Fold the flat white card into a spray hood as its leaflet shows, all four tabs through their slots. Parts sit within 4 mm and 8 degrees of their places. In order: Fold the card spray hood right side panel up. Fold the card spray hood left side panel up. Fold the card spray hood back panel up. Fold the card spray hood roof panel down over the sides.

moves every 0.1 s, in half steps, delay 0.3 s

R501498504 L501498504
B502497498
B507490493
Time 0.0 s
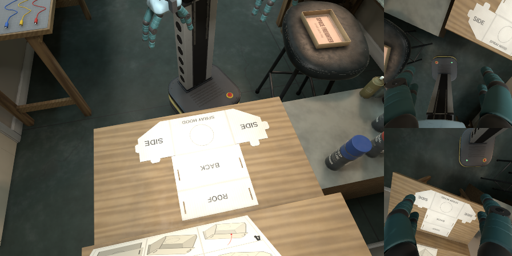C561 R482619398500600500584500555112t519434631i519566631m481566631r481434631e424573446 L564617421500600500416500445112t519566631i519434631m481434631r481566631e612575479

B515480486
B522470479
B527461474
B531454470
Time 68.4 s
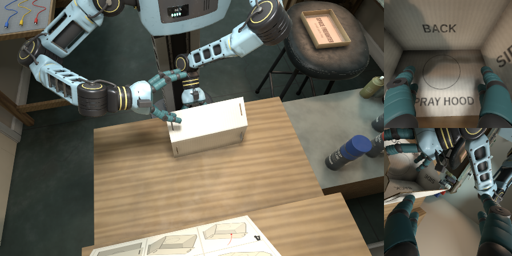C561 R487637354588537530512421561112t518434631i519566631m481566631r481434631e385633389 L503692361515564425402500481112t519566631i519434631m481434631r481567631e551606389

R501502502t501501500
hold
Lr500498501
Rt501500500
R501502504 Lm500506502
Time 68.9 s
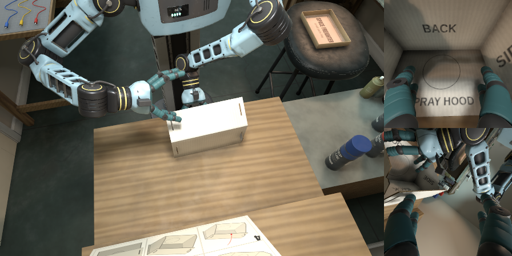C561 R487638355588536531511422561112t519435632i519566631m481566631r481434631e385633389 L503692361515564425402500481112t519566631i519434631m481434631r481566631e551606389

R502506507
R502508509 Lr500497501
R501510511t500500499
R500512508
R500512508
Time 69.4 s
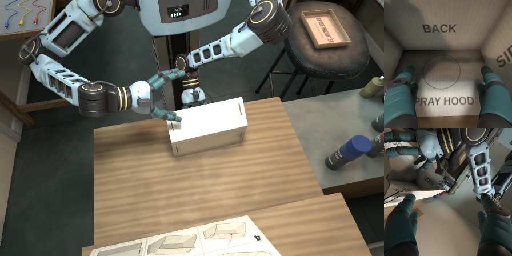C561 R487639355588536531511422561112t519434631i519566631m481566631r481434631e384633390 L503692361515564425402500481112t519566631i519434631m481434631r481566631e551606389

R500512508t500499500
R500512508
R500514508
R500514508
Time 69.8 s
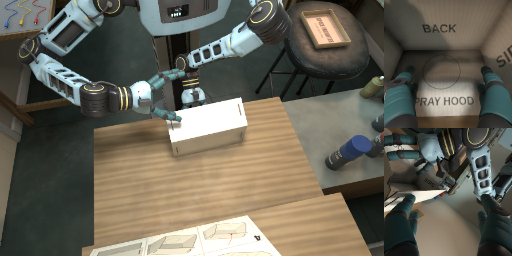C561 R487641356588536531511422561112t519435631i519566631m481566631r481434631e384633391 L503692361515564425402500481112t519566631i519434631m481434631r481566631e551606389

R500514508
R500512508
R500512506
R500514506
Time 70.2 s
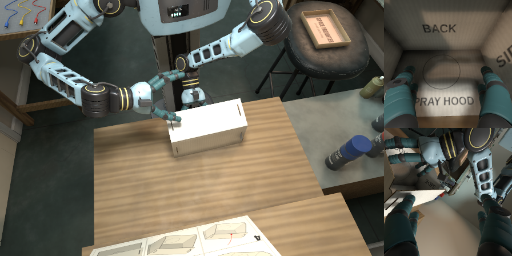C561 R487643358588536531511422561112t518434631i519566631m481566631r481434631e383633392 L503692361515564425402500481112t519566631i519434631m481434631r481566631e551606389

R501514504t501500501 Lm500507502
R501514504
R501514504
R501514504t501500500 Lm500507502
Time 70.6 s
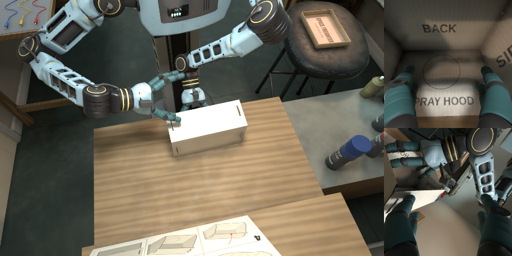C561 R487645359588536531511422561112t518434631i519566631m481566631r481434631e383633393 L503692361515564425402500481112t519566631i519434631m481434631r481566631e551606389

R501514504 Lr500496501
R501514504
R501514504t501499499
hold
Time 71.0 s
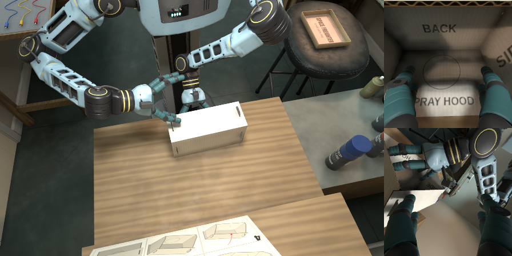C561 R486648359588536531511422561112t519434632i519566631m481566631r481434631e382634394 L503692361515564425402500481112t519566631i519434631m481434631r481567631e551606389

R502498501500500500500t502497498
R504496501502500501500 Lr500496502
Rt502495498
Lm500507503
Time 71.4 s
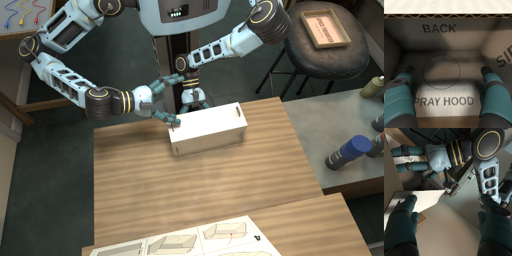C561 R486649359588537531511422562112t518437632i519566631m481566631r481434631e382634394 L503692361515564425402500481112t519566631i519434631m481434630r481566631e551606389

hold
hold
R489476497501502502500t501496499 L502482509506500502500
R478454491502504507500 L502456515513498504500
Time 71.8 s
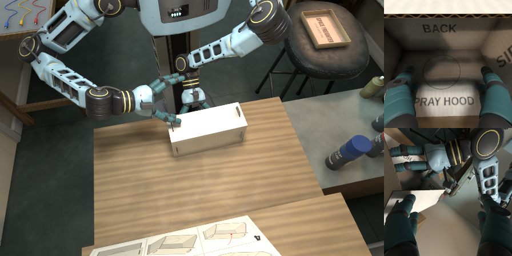C561 R487648359588536531511422561112t519435631i519566631m481566631r481434631e382634394 L503692361515564425402500481112t519566631i519434631m481434631r481567631e551606389

R462452480504512514500t500499500 L501438525524498505500m500504502
R454472472506518521500t499502501 L499438537533498508500m500497499r500501500
R448490464509524526500t499503501 L499444544537498509500m500495498r500503499
R446500459508526528500 L499446544541496508500m500495498
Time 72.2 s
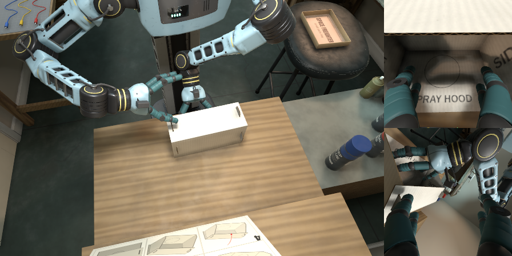C561 R484644357587538530514422560112t520431630i519566631m481566631r481434631e381631394 L503688362515568428402500480112t519566631i519434631m481439633r481563632e553604389

R443504454508528529500 L504446541541498508500
R443506454510528530500 L509446538541498508500
R442506456510530530500 L516444536541500510500
R442506456509530532500 L523442534541500510500
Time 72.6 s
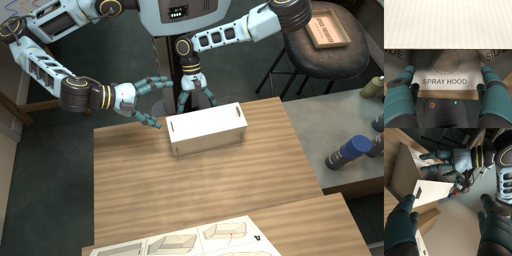C561 R473642349583552518537423552112t519434631i519566631m481566631r481434631e376619396 L503678371512585448402500478112t519566631i519434631m481435632r481565632e564595391

R442506456507528531500 L532440533541500510500
R446504457508528529500 L541442529539500508500
R453504461507524525500 L562450525531500507500
R465504471506518521500 L582458520524500505500
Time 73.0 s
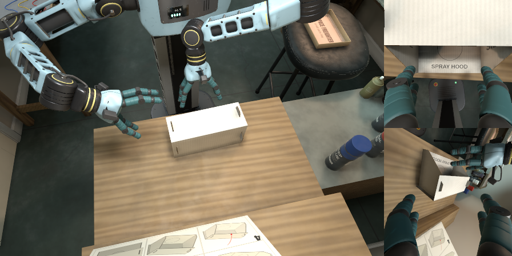C561 R464644342576564509556428540112t519434631i519566631m481566631r481434631e376618397 L506669376507594468402500478112t519566631i519434631m481434631r481566631e573592394

R480502484502512513500 L599464517518500503500
R491500495 L608466516516500503500
L612466515514498502500
L612468515514498502500
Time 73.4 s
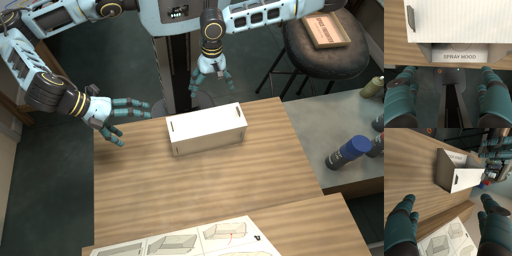C561 R456645335567574502570435529112t519434631i519566631m481566631r481434631e375614396 L517661380503599485402499478112t519566631i519434631m481434631r481566631e587590401

L612468515514500502500
L609468514515500500500e559502589
L592472513513500500500e543500573
L572478511e529500557
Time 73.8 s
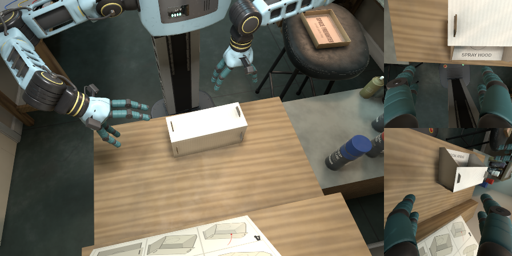C561 R455645334566575501572436528112t519434631i519566631m481566631r481434631e375614396 L539654383500600494402499478112t519566631i519434631m481434631r481566631e607591420

L544486507504500499500
hold
hold
L501500502
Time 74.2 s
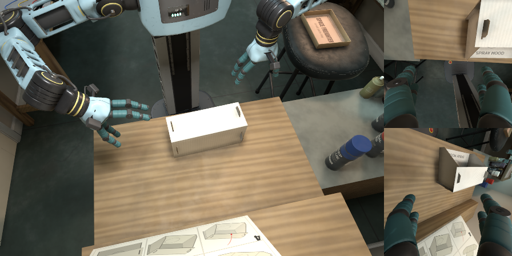C561 R455645334566575501572436528112t519434631i519566631m481566631r481434631e375614396 L551650384500600499402499478112t519566631i519434631m481434631r481566631e612591430

hold
hold
hold
R501498504
